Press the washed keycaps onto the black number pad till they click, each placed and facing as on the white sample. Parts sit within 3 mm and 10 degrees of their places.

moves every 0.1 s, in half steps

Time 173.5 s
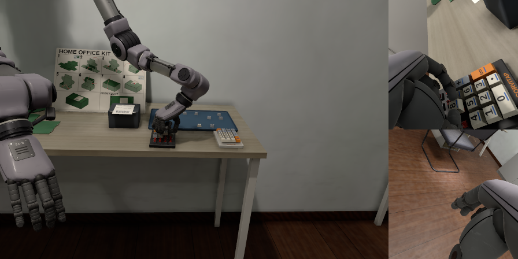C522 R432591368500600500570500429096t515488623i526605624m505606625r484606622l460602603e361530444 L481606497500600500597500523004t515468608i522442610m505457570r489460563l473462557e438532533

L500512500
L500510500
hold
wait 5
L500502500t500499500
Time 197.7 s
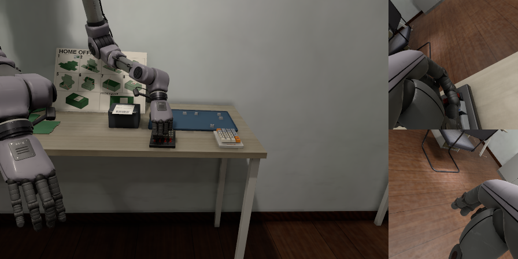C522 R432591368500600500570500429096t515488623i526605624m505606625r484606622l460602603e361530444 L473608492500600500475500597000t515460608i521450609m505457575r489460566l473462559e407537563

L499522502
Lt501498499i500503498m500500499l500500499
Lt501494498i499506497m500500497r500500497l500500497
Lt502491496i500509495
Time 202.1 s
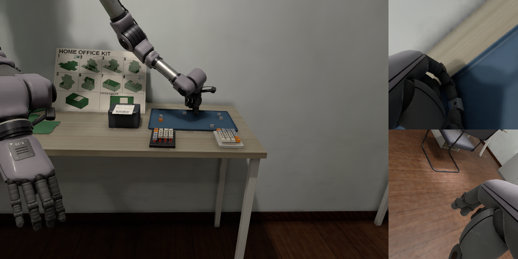C522 R432591368500600500570500429096t515488623i526605624m505606625r484606622l460602603e361530444 L510613581500600500503500400004t515467608i522440610m505457574r489460566l473462559e437528565

Lt500503500i500501500
Lt500501499i500501498m500500499r500500499l500500499
Lm500500498r500500498l500500498
Lt501498499i500503499r500500497
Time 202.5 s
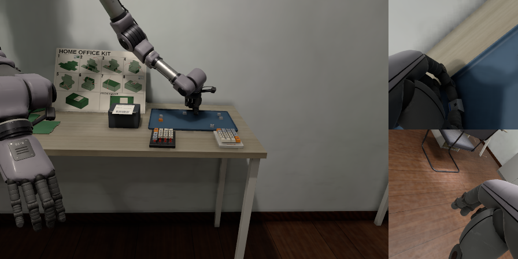C522 R432591368500600500570500429096t515488623i526605624m505606625r484606622l460602603e361530444 L510613581500600500503500400005t515469608i522442609m505457573r489460565l473462558e437528565

Lt500498500m500500498l500500498
hold
L500496500r500500499
L499476496500502500500m500500499
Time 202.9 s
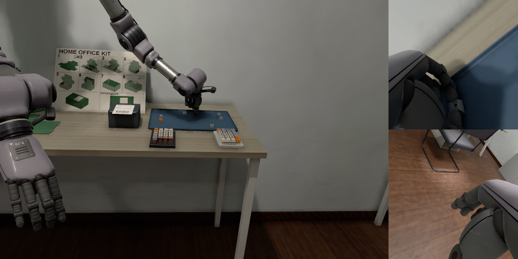C522 R432591368500600500570500429096t515488623i526605624m505606625r484606622l460602603e361530444 L510613581500600500503500400004t515469608i522443610m505457571r489460563l473462557e437527565

L495454487500506500500
L481448455502522500500
L465456416500538500500
L454476388498550500500
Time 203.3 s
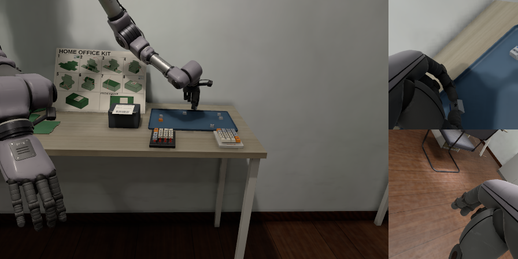C522 R432591368500600500570500429096t515488623i526605624m505606625r484606622l460602603e361530444 L507603572501600500488500401004t515469608i522443610m505457570r489460562l473462556e430527573

L451492376498556500500
L450500372500558500500
L450502372500558500500
L448502373500558500500
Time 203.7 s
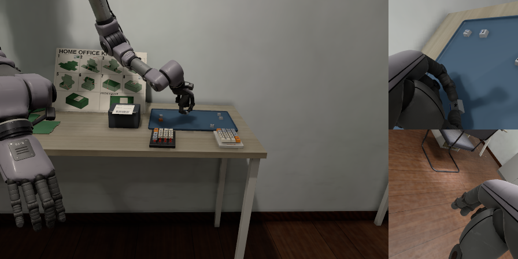C522 R432591368500600500570500429096t515488623i526605624m505606625r484606622l460602603e361530444 L497602546500600500450500413004t515469608i522443610m505457570r489460562l473462556e416535566

L448502373500558500500
L451502374500558500500
L451500374498558500500
L452500378498556500500
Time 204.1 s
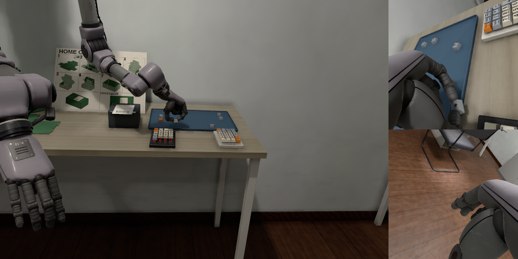C522 R432591368500600500570500429096t515488623i526605624m505606625r484606622l460602603e361530444 L487602520500600501420500440004t515469608i522443610m505457570r489460562l473462556e401540552

L452500380498554500500
L460504395498548500500
L466508413498540500500
L477516442498528499500
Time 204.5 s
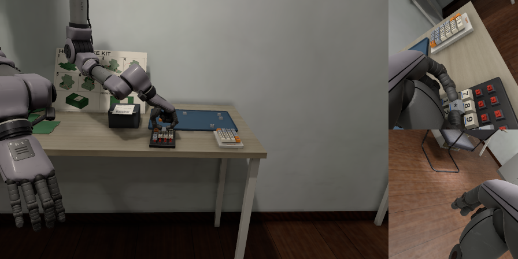C522 R432591368500600500570500429096t515488623i526605624m505606625r484606622l460602603e361530444 L479602498500600501404500471004t515469608i522443610m505457570r489460562l473462556e390541540

L486522466498516499500
L495516487
L499506496
hold
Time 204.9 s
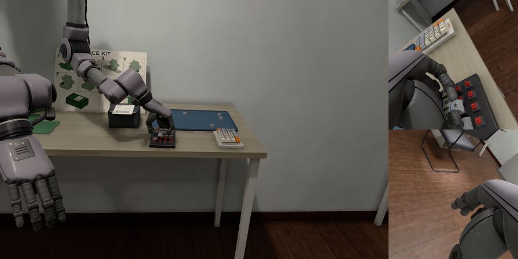C522 R432591368500600500570500429096t515488623i526605624m505606625r484606622l460602603e361530444 L477605494500600500402500478004t515469608i522443610m505457570r489460562l473462556e389541537

hold
L500506500500498502500
L500512500502496501500
L502512500502496500500
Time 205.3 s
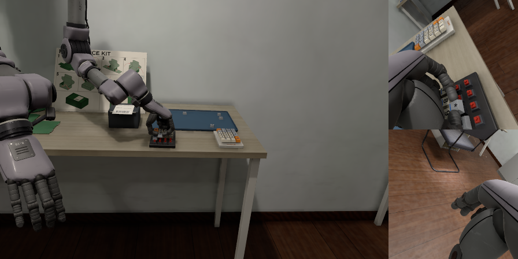C522 R432591368500600500570500429096t515488623i526605624m505606625r484606622l460602603e361530444 L477606494500600500403500477004t515469608i522443610m505457570r489460562l473462556e389541537

L500510500
hold
hold
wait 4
L500502500
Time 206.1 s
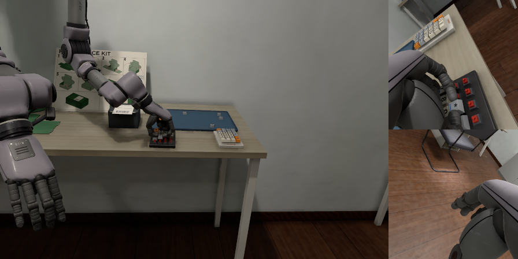C522 R432591368500600500570500429096t515488623i526605624m505606625r484606622l460602603e361530444 L477608494500600501403500476004t515469608i522443610m505457570r489460562l473462556e389541537

L500502500502498500500t500499500i500501500
L500502500t500501500i500499500
L500502500500500500500
Lt500502500i500499500
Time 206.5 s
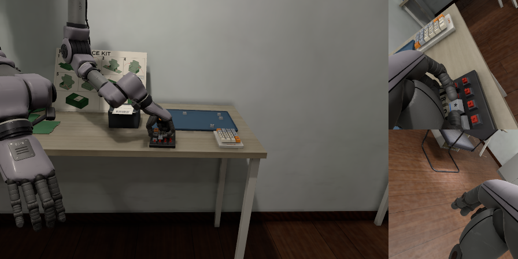C522 R432591368500600500570500429096t515488623i526605624m505606625r484606622l460602603e361530444 L477608494500600501403500475005t515469608i522442610m505457570r489460562l473462556e390541536

Lt500502500i500499500
L500500500t500503500i500497500
L500492500t500503500
L500486500t500503500
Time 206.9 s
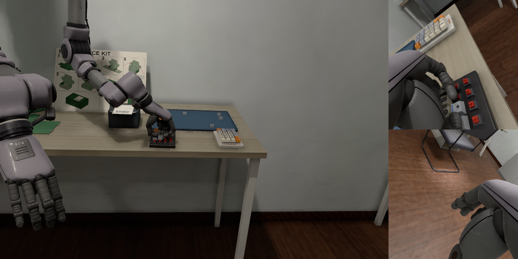C522 R432591368500600500570500429096t515488623i526605624m505606625r484606622l460602603e361530444 L477607494500600501403500475009t515472608i522439610m505457570r489460562l473462556e390541536

hold
Lt500499500i500498500m500500502r500500502l500500501
Lt500497501m500500503l500500502
Lt500497500i500499500m500500503r500500503l500500502
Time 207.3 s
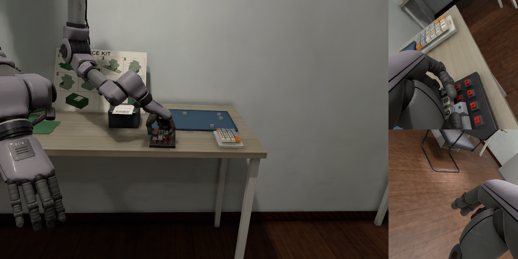C522 R432591368500600500570500429096t515488623i526605624m505606625r484606622l460602603e361530444 L477606494500600501403500475009t515471609i522437610m505457572r489460564l473462558e389541536

L500498500i500502500m500500502l500500502
Lt500496500i499505500
L498498499t500496500i499505500
Lt500496500i499505500
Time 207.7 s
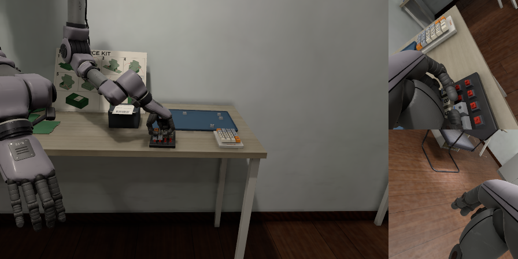C522 R432591368500600500570500429096t515488623i526605624m505606625r484606622l460602603e361530444 L477606494500600501403500475003t515467608i522442610m505457574r489460566l473462559e389541536

Lt500497500i499505500
L500502500t500497500i499505500
L500506500t500497500i499505500
L500510500t501496500
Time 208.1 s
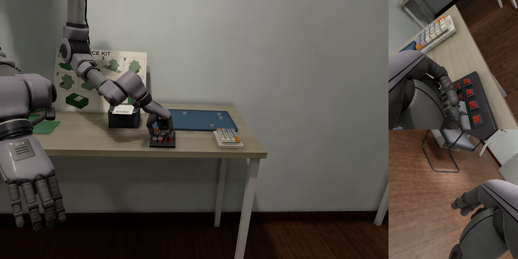C522 R432591368500600500570500429096t515488623i526605624m505606625r484606622l460602603e361530444 L477607494500600501403500475000t515464609i521449610m505457574r489460566l473462559e389541536

L500514500t501496500
L500514500t500496500
L500516500t500495500
L500520500t500496500i500501500
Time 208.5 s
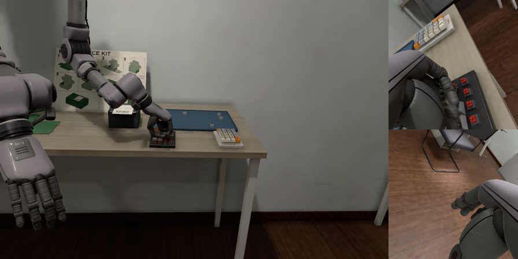C522 R432591368500600500570500429096t515488623i526605624m505606625r484606622l460602603e361530444 L477608494501600501403501475000t515460608i521450609m505457574r489460566l473462559e390541536

L499522502
Lt501500500i500502499
Lt502496498i500505497m500500498r500500498l500500498
Lt502492497i499508496m500500497r500500497
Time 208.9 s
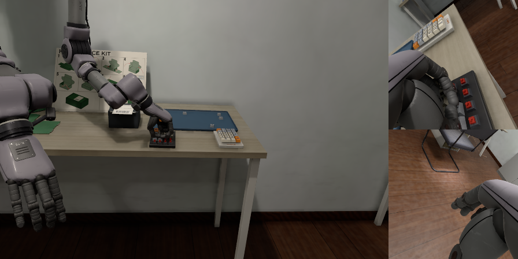C522 R432591368500600500570500429096t515488623i526605624m505606625r484606622l460602603e361530444 L477609493501600501403501475000t515461606i521451608m505457573r489460565l473462558e390541536

L495518503t502491497i499508496m500500497r500500497l500500497
L495514503m500500497r500500498
L495490503t502495499i500502498m500500499r500500499l500500499
L495468505500504502500t501504502i501492501m500500502r500500502l500500502
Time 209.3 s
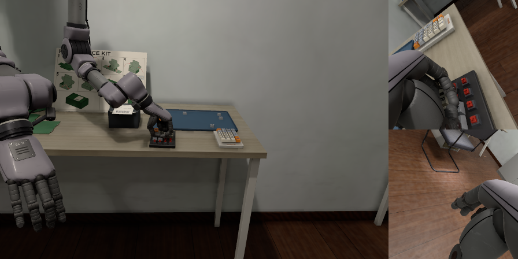C522 R432591368500600500570500429096t515488623i526605624m505606625r484606622l460602603e361530444 L477607494500600501403500476000t515460607i521450608m505457570r489460562l473462556e390541536

L496462517500530500500t500511503i501485501m500500504r500500504l500500503
L497472532500558500500t500512503i501486502m500500504l500500503
L496486542502572500500t500508501
L496492542500576500500t500503499i500497500
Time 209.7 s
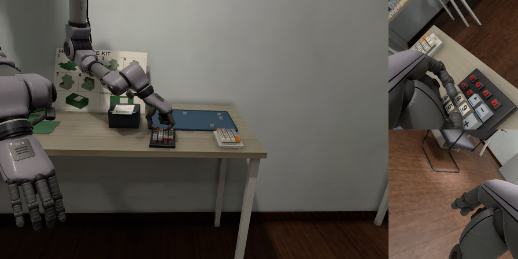C522 R432591368500600500570500429096t515488623i526605624m505606625r484606622l460602603e361530444 L476602500500600502401500515011t515472609i522435610m505457574r489460566l473462559e387540549

L498496542498578500500
L497498546498580500500
L497498548498578500500
L495498548498578500500
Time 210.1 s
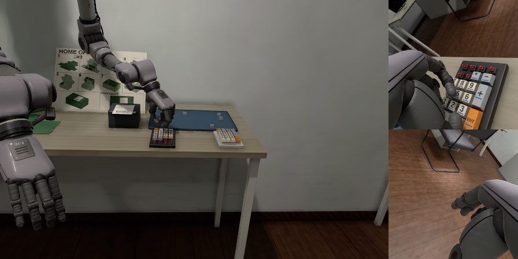C522 R432591368500600500570500429096t515488623i526605624m505606625r484606622l460602603e361530444 L475602509501600501424500565011t515472608i523435609m505457574r489460566l473462560e394534571

L495498548498580500500
L496500552500580502500
L496500552500578502500
L497500554499576502500
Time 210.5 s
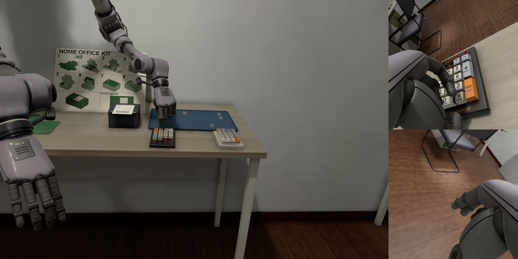C522 R432591368500600500570500429096t515488623i526605624m505606625r484606622l460602603e361530444 L474602519502600501470500596011t515472608i523435609m505457574r489460566l473462560e410522590

L496500559499578502500
L496500561501578504500
L496498561501578504500
L495498565499578502500
